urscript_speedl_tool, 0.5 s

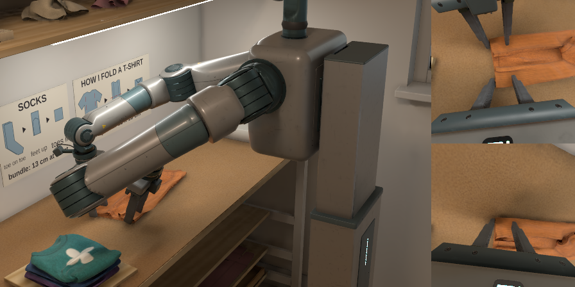R -359 873 1656, 10 99 11, 37 -14 92, 49. L -246 870 1611, -31 91 27, 39 -14 91, 49. Base. Camera 892, 0 37 93, 100 1 0

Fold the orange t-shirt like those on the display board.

speedl(in_tool([-0.001, 0.000, 0.008, 0.00, 0.00, 0.00]), a=5) # right
rq_move(165) # right
speedl(in_tool([-0.001, 0.001, 0.007, 0.00, 0.00, 0.00]), a=5) # left
rq_move(164) # left
set_base([0.000, 0.000, 0.000])
